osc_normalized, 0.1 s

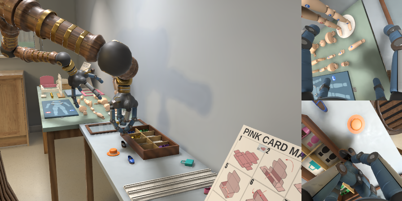R 550 -48 88, -4 -4 -100, -18 98 -3, 0, tips 0 35 114, 11 0 175, -1 -8 139, -12 0 175. L 447 467 180, 52 35 -78, 45 -89 -10, 195, tips 0 110 179, 110 0 179, 0 -110 179, -110 0 179. Base. Camera 278 -1301 500, 30 93 -21, 95 -31 0

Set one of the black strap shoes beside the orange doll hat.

[0.055, -0.026, 0.001, -0.002, -0.075, -0.220, 1.00, 0.000, 0.000, 0.000, 0.000, 0.000, 0.000, 0.000, 0.000, 0.000, 0.000, 0.000, 0.000, 0.000, 0.000, 0.000, 0.000, 0.000, 0.000, -1.00, 0.000, 0.000, 0.000, 0.000, 0.000, 0.000, 0.000, 0.000, 0.000, 0.000, 0.000, 0.000, 0.000, 0.000, 0.000]
